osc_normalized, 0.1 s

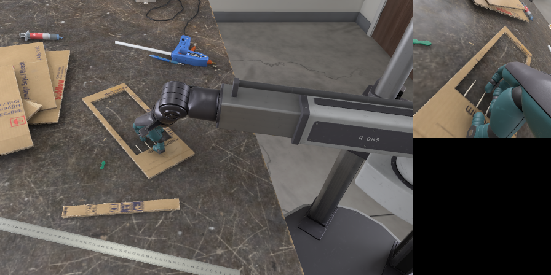R 375 -631 0, 2 12 -99, -15 -98 -12, 19, tips 15 21 105, 17 75 104, 6 36 87, -9 31 77, -18 32 70. Camera 855 -142 717, -60 -38 -70, -59 80 7

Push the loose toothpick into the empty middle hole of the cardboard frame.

[-0.001, -0.005, 0.020, 0.000, 0.000, 0.000, 0.49, 0.000, 0.000, 0.000, 0.000, 0.000, 0.000, 0.000, 0.000, 0.000, 0.000, 0.000, 0.000, 0.000, 0.000, 0.000]
